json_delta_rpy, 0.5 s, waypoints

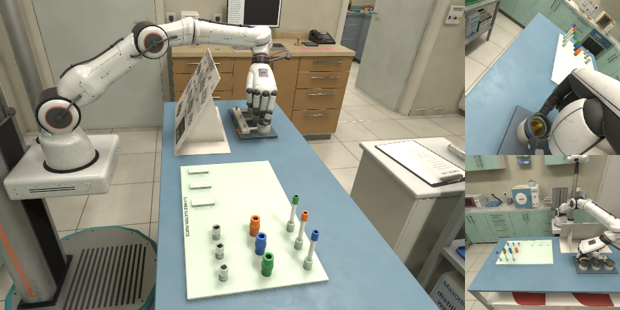R 745 87 70, 0 -1 -100, -10 -99 1, 27, tips 20 33 176, 21 99 178, 9 64 89, -14 61 79, -31 60 72. Base. Camera 440 -939 541, 15 84 -52, 99 -16 4

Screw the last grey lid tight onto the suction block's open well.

{"arm": {"position": {"x": 0.1, "y": 1.1, "z": 0.3}, "rotation": {"roll": 0.2, "pitch": 0.5, "yaw": -4.2}, "grip": 0.09, "thumb": {"thumb_x": 0.5, "thumb_y": 1.5, "thumb_z": -0.2}, "index": {"index_x": 0.0, "index_y": -1.5, "index_z": 0.1}, "middle": {"middle_x": 0.0, "middle_y": 0.0, "middle_z": -0.1}, "ring": {"ring_x": -0.5, "ring_y": -0.3, "ring_z": 0.1}, "little": {"little_x": 0.7, "little_y": -0.5, "little_z": 0.4}}, "base": {"forward": 0.1, "left": 0.3, "turn_left": 0.0}}
